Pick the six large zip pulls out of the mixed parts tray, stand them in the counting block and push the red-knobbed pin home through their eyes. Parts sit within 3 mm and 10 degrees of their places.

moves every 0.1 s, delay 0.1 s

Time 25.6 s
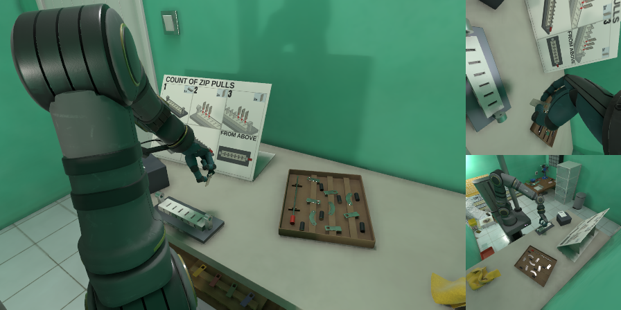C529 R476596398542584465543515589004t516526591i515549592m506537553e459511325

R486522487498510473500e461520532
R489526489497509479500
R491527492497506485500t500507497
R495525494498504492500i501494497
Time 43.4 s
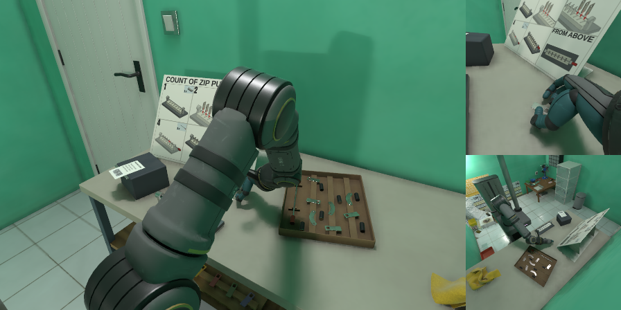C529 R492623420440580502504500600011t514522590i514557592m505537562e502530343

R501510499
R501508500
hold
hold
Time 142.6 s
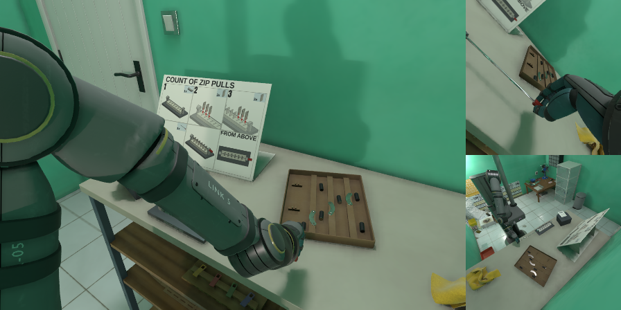C529 R519612356515597519553476581006t513530604i518549605m504549605e455513306

R501500500500499500500
R501500500
hold
hold
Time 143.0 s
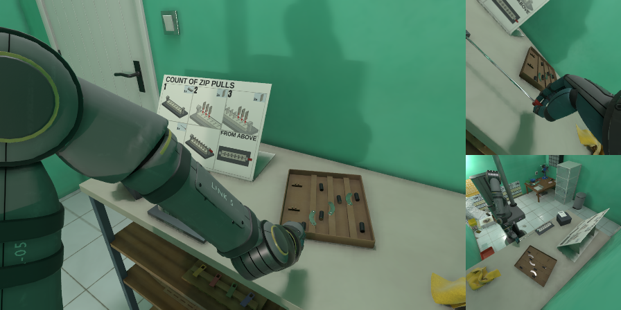C529 R520612356515597519552476582006t513530604i518549605m504549605e455513306

hold
R498500502502501502500
R495500504503501504500
R494500505503501505500
R494500504503501504500
R497500503
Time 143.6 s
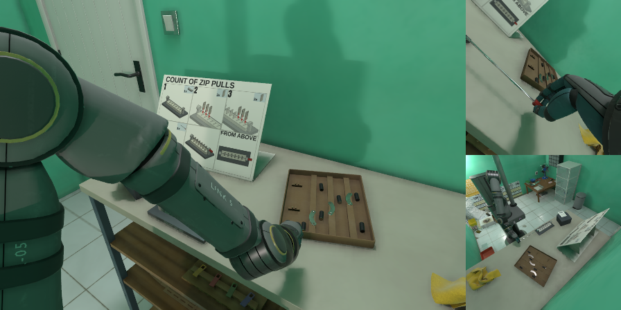C529 R518613358511597522554476580006t513530604i518549605m504549605e455513305

R498500501501501501500
hold
R500500500
hold
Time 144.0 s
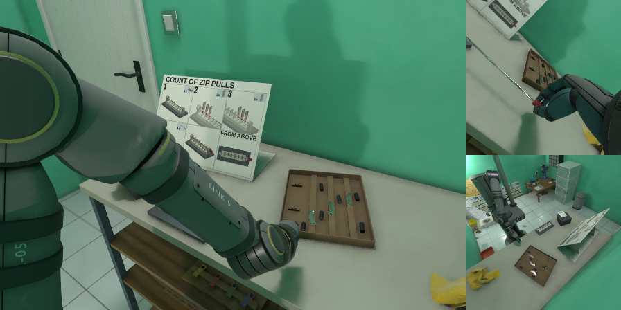C529 R517613358510597523556476579006t513530604i518549605m504549605e455513305

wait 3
R500500501499499499500
R499500501
R499500501
R498500501
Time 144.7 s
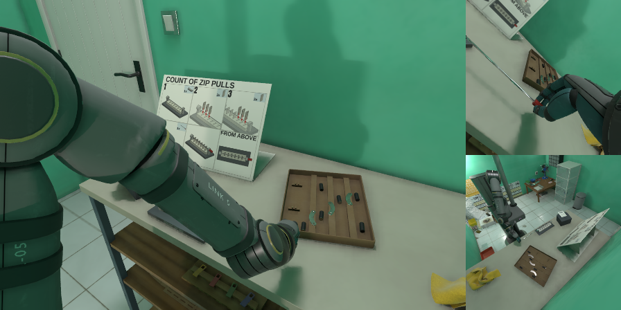C529 R516613359511597522555476580006t513530604i518549605m504549605e455513305

R498500502
R497500503
R497500503
R497500503
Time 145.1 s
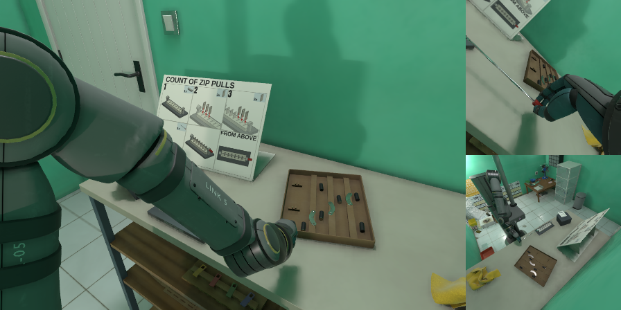C529 R515613359510597522555476580006t513530604i518549605m504549605e454513305

R496499503
R496499503
R495500504
R496500504
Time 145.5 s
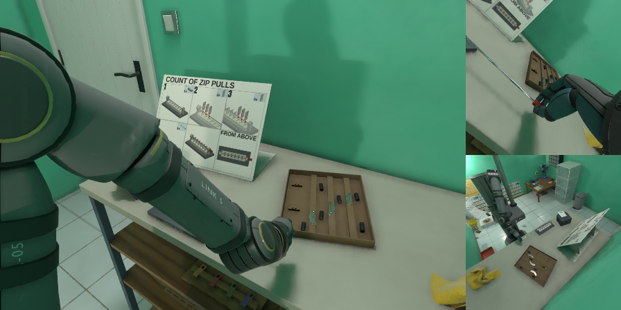C529 R514613360511597522555476580006t513530604i518549605m504549605e454512305

R495500504t501513495i499494498
R496500503
R496500503
hold
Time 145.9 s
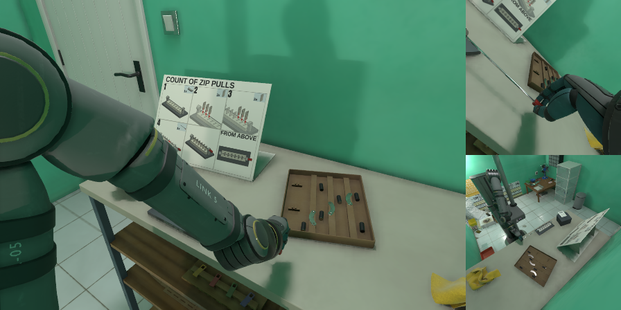C529 R512613362511597522555476580006t513530603i517549605m504549605e453512305

R499499502
hold
hold
hold
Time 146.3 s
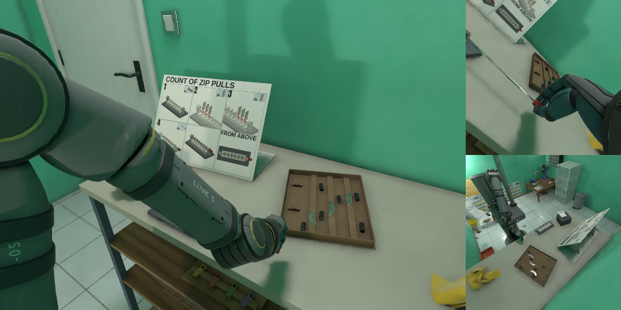C529 R511613362510597522555476580006t513530603i517549605m504549605e453512304

R498500502
R495500504
R491500507
R488500509
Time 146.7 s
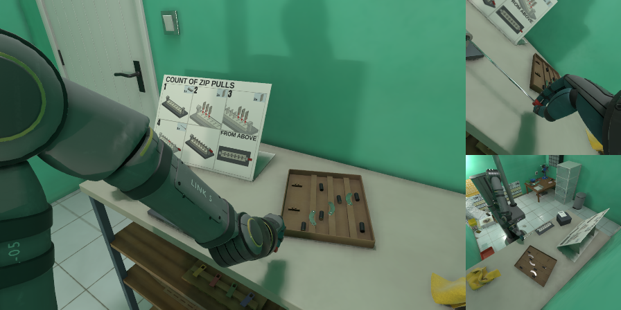C529 R509613363511597522555476580006t513530603i517549605m504549605e452512304

R485500511
R484500513
R483500514
R482500514
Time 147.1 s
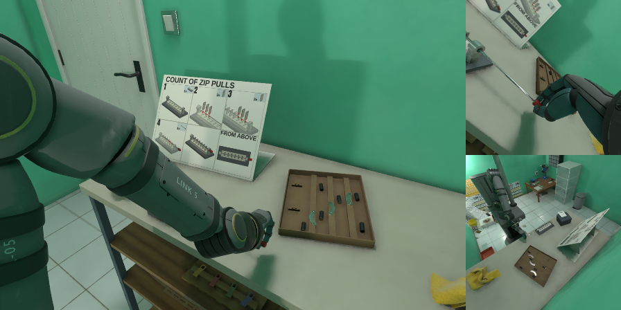C529 R503613368511597522555476580006t513530603i517549605m504549605e449512304

R481500514
R481500514
R481500515
R482500515
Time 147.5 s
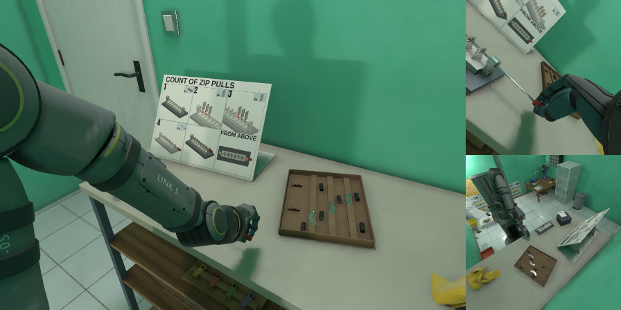C529 R496613373511597522555476580006t513530603i517549605m504549605e445512305

R482500515
R482500514e483504506
R483500513
R484500512
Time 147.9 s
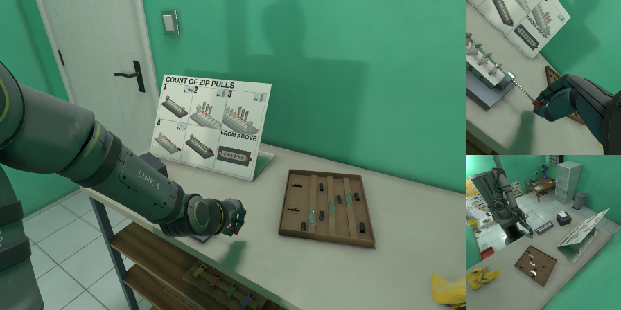C529 R489613378511597522555476580006t513530603i517549605m504549605e439514307

R486499511
R488499510
R491500507
R494500505m500493497
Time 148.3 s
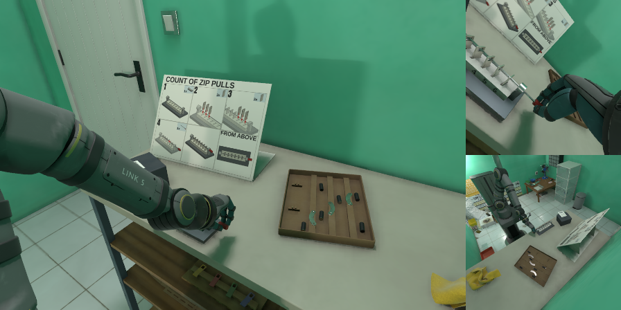C529 R484613381511597522555476580006t513530603i517549605m504549605e435515307

R497500503
hold
R500500501
hold
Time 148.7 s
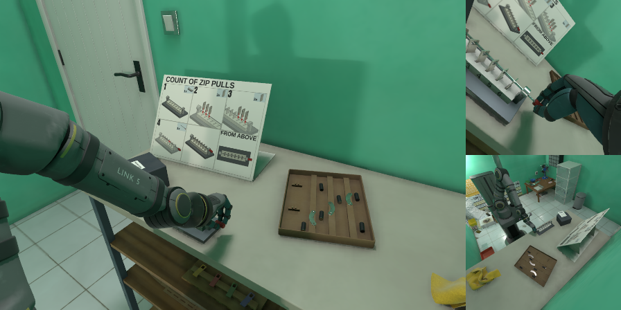C529 R482613382511597522555476580006t513530603i517549605m504549605e434515308

hold
hold
R500499501
R499499502499499499500
R498499502
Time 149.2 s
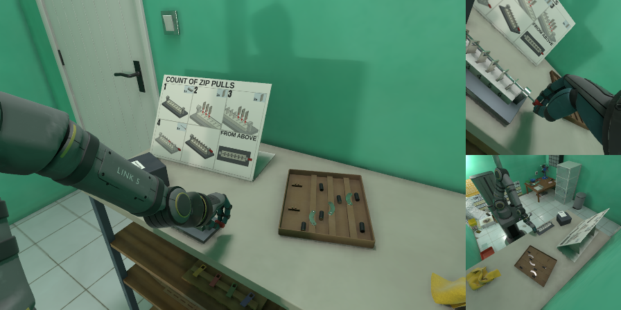C529 R482613383511597522554476580006t513530603i517549605m504549605e434516308

R498500502499498499500
hold
R500499501
R500499501
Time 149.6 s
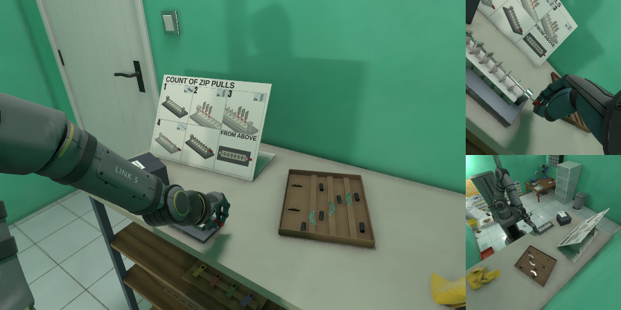C529 R481613383512597521552476582006t513530603i517549605m504549605e433516308

hold
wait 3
R500500500
R499500501
R498500502501499501500
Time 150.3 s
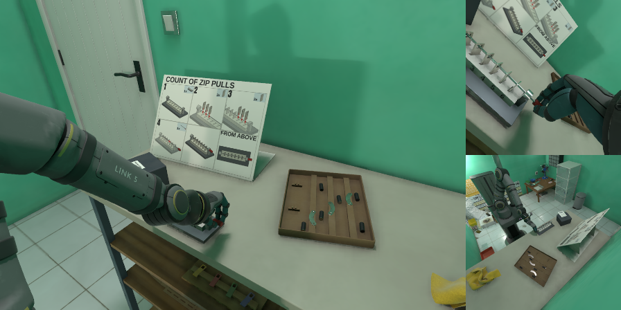C529 R481613384512597521552476582006t513530603i517549605m504549605e433516308

R497500503
R497500503
R497499503
R497499502
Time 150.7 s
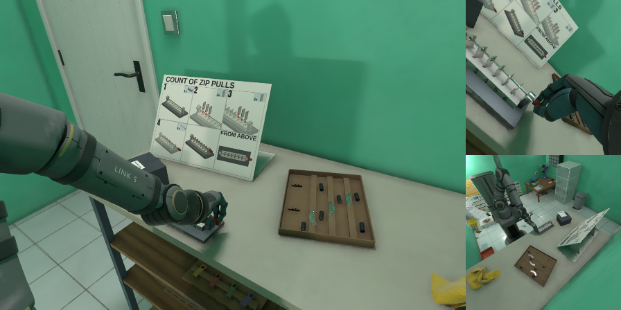C529 R480613385511597522552476582006t513530603i517549605m504549605e433516308

R497499502
R498500502
R498500502
R498500502
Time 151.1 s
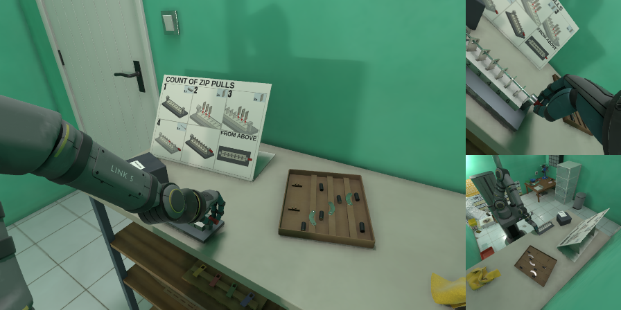C529 R479613385511597522552476582006t513530603i517549605m504549605e432516308

hold
R498500502
hold
hold
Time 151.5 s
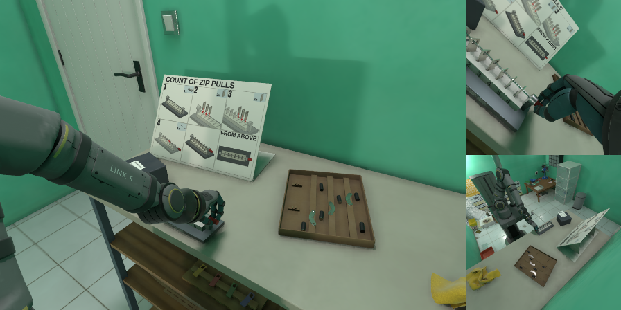C529 R478613385511597522552476582006t512530603i517549605m504549605e432516308

hold
hold
hold
hold
hold
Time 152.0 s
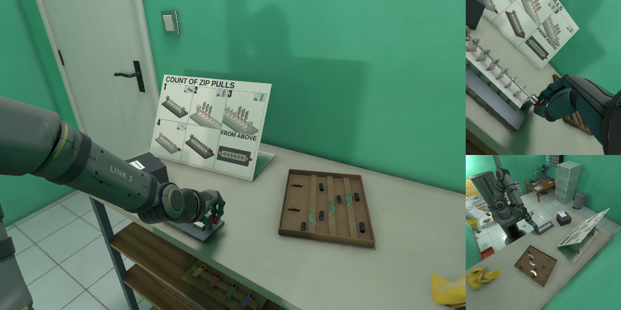C529 R478613385511597522552476582006t512530603i517549605m504549605e431516308

hold
hold
hold
R499500501t501509497i500495498m500495497
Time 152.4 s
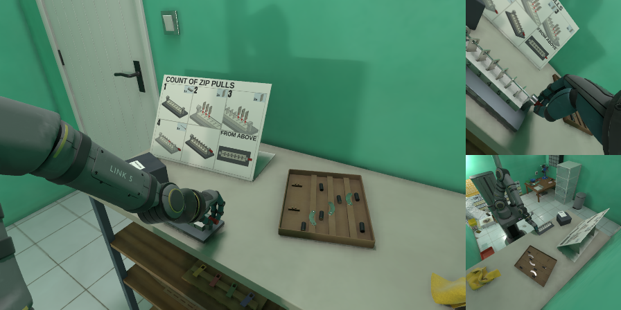C529 R478613385511597522552476582006t512530603i517549605m504549605e431516308

R500499500t500502499i500499499m500498499
Rt500499500i500501500m500501500
R501498499t500499500i500502500m500501500
R503496497t500498500i500502500m500502500
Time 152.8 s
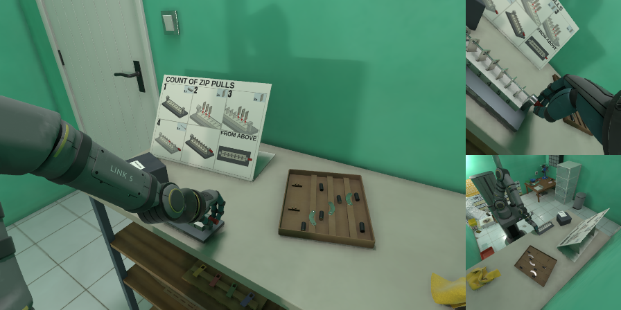C529 R478612385511597522552476582009t512528603i517551605m503550605e432516308

R504492495t500498500i500503500m500503500
R506485492t500493500i500507500m500507500
R508478490t501493500i500507500m500508500
R508471489t501493501
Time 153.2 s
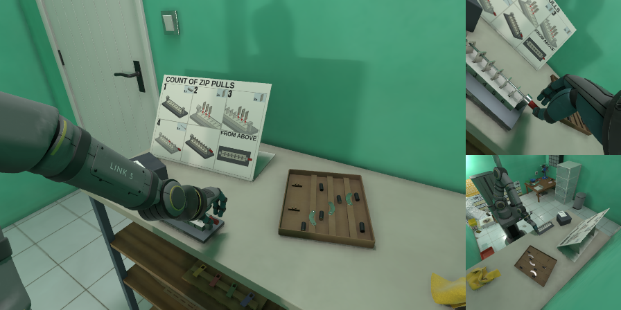C529 R480607383511597522552475582020t512523603i517557605m503556605e435513302

R508466490
R507464491499500500500m500502501
R507464491i501501500
R506468492
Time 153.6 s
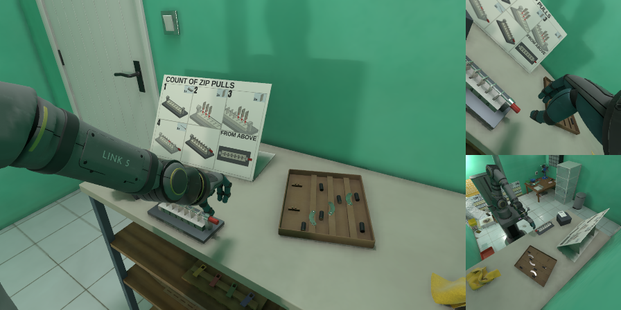C529 R483594379510597522552476582027t512519604i517559605m503560605e437510290

R505473493
R504481495
R503488497
hold
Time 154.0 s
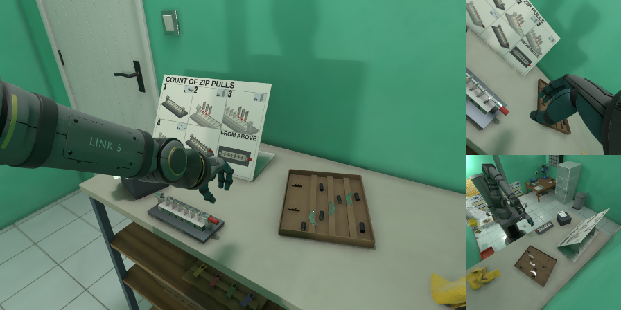C529 R484587377511597522552476582028t512519604i518560605m503560606e436509284

hold
hold
R502512501t500503500i500499500m500496499
R502525501t500505500i500496500m500494499
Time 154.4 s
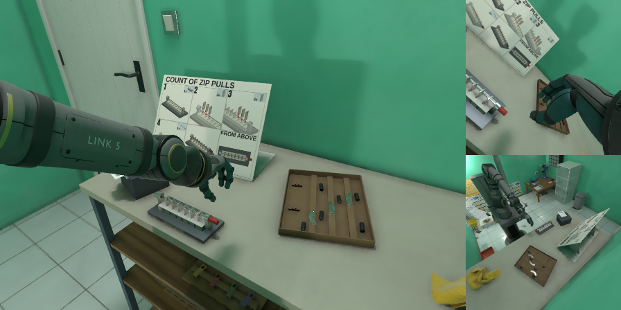C529 R484587377511597522552476582027t513519604i518560605m503559605e437509284

R503535501t500505500m500494500
R503537501t500505500i500496500m500496500
R502537501t500504500i500496500m500496500
R502537502t500504500i500496500m500495500e503508533
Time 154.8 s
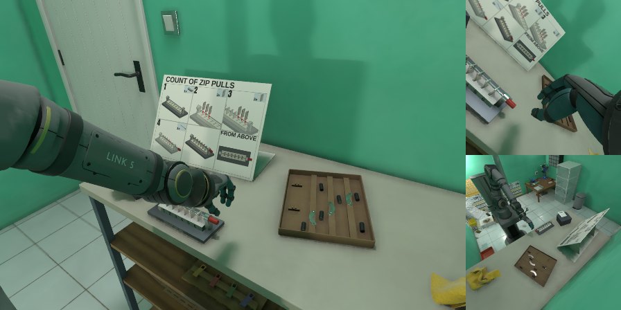C529 R485601378511597522552476582016t513525604i518555605m503553605e439510294

R501534503t500504500i500496500m500495500e498510533
R499530503500500500500t500504500i500496500m500495500e496511530
R497521503t500504500i500496500e496509521
R496513503i500496500e495506514
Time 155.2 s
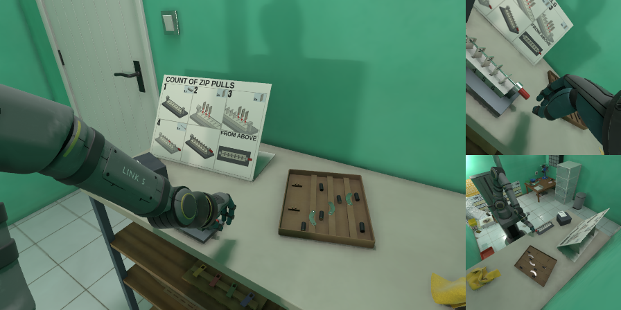C529 R485612379511597522552476582007t513530605i518550605m503548605e438513305

R496507503t500501500i499500500e495504508
R496503503t500506498i500497499m500498499e495503504
R496500503t500501500i500498500m500499500
R497499503t500504499i500497500
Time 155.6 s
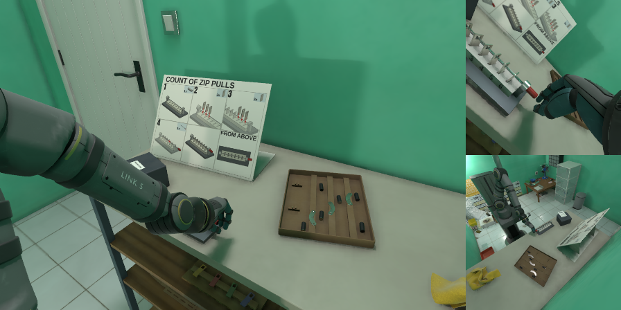C529 R483614380511597522552476582000t513534604i518547605m503546605e436515307

R498499503t501508497i499495498m500498499
Rt502515494i499491496m500495498
R498500502t500497501i500501500m500501500
Ri501501501
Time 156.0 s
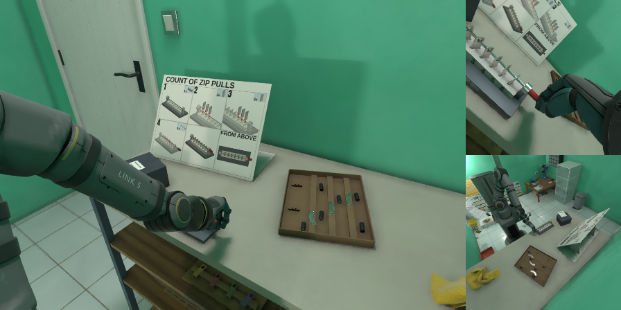C529 R482614381511597522552476582000t513538602i517546604m503544604e435515307

Rt500494502
R499500501i501501501
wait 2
R502499499t500496500i501505500m500504500
R506497496t500490500i501512500m500510500
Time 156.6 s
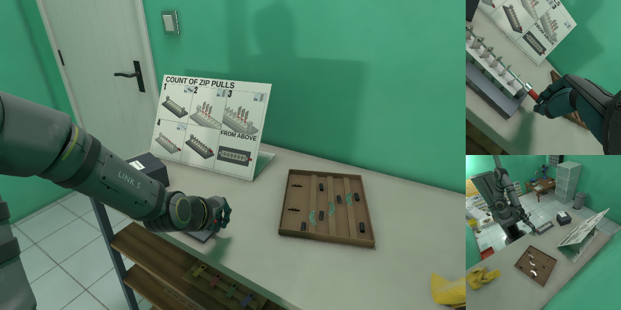C529 R482614381511597522552476582001t513532604i517546605m503547605e435515307

R509490493t500485500i501520500m500515500
R510481490t500482500i501524499m500517500
R508475491t500481500i500519500m500518501
R505473492t500484500i499512500m500516500
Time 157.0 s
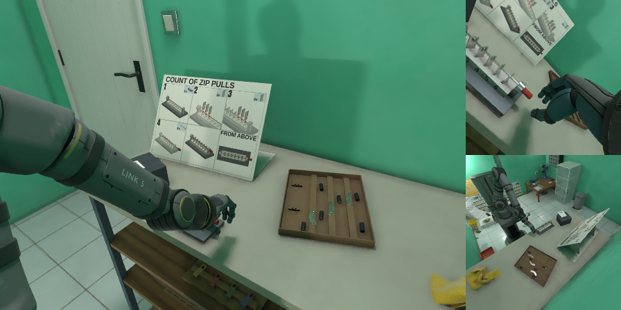C529 R485609378511597522552475582036t513517605i519567605m503563605e439511300

R504473494
R502473494
R502472495
R501470495
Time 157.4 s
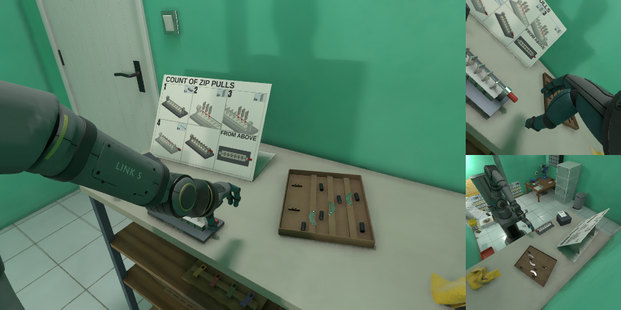C529 R486599376511597522552476582059t513504605i518575605m503576605e440509290

R502470496
R501474496
R502481497
hold
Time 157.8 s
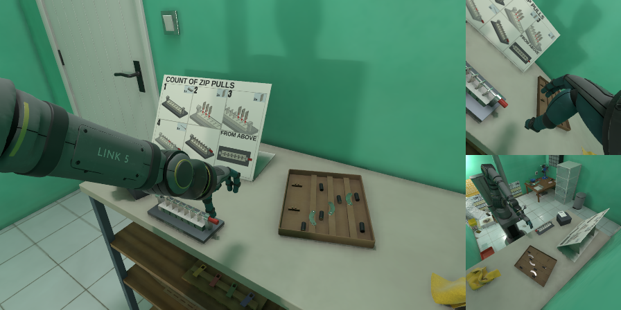C529 R486589374511597522552475582060t513503604i517575605m503576605e438509282

R502496500
R501499500
hold
hold
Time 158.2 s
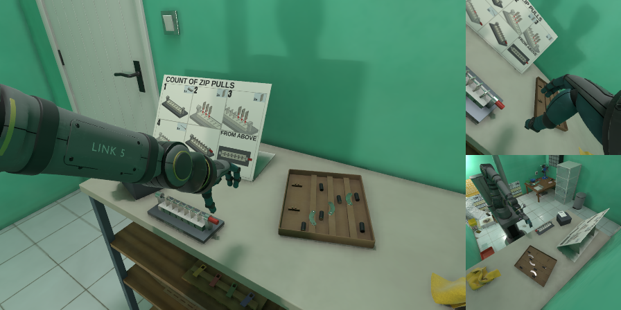C529 R486587374511597522552475582060t513503604i517575605m503576605e438509281

hold
hold
hold
hold
